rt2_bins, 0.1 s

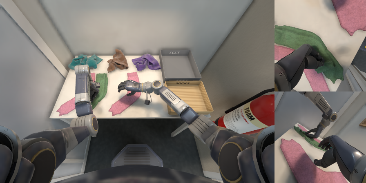R 494 89 865, 12 56 -82, 17 80 57, 50, tips 15 14 125, 21 79 126, 4 79 125, -13 80 122, -27 82 110. L 459 320 822, -58 39 -72, -59 40 70, 0, tips 14 -38 126, 22 -48 125, 4 -49 126, -13 -47 122, -28 -49 109. Base. Head 0 58. Camera 103 0 1508, 53 0 -85, 0 -100 0

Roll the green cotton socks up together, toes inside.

0 128 128 128 128 128 128 122 128 128 128 128 128 128 128 128 128 128 128 128 128 128 128 128 128 129 127 127 128 255 128 134 129 128 122 130 128 124 128 128 126 128 128 125 128 128 128 128 128 128
